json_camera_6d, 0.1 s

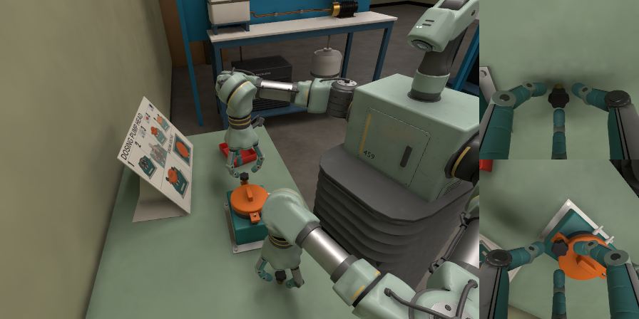R 11 24 789, 7 79 61, 35 55 -76, 46, tips 0 -31 147, 27 15 147, -27 16 147. L 103 289 659, 7 80 60, 62 44 -65, 41, tips 0 29 147, 25 -14 147, -25 -14 147. Base. Camera 669, -7 -79 -60
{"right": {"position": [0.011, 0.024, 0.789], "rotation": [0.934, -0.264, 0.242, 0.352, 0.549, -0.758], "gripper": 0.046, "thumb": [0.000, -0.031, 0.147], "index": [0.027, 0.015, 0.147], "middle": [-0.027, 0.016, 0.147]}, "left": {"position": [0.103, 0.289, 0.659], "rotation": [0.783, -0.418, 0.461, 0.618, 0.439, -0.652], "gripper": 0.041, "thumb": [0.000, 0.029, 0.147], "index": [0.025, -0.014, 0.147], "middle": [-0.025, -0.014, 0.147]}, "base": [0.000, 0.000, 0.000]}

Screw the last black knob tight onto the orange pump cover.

{"right": {"position": [0.007, -0.004, 0.808], "rotation": [0.934, -0.263, 0.243, 0.352, 0.549, -0.758], "gripper": 0.046, "thumb": [0.000, -0.030, 0.146], "index": [0.027, 0.015, 0.147], "middle": [-0.027, 0.015, 0.147]}, "left": {"position": [0.103, 0.288, 0.659], "rotation": [0.783, -0.418, 0.461, 0.618, 0.439, -0.652], "gripper": 0.017, "thumb": [0.000, 0.016, 0.147], "index": [0.014, -0.008, 0.147], "middle": [-0.014, -0.008, 0.147]}, "base": [0.000, 0.000, 0.000]}
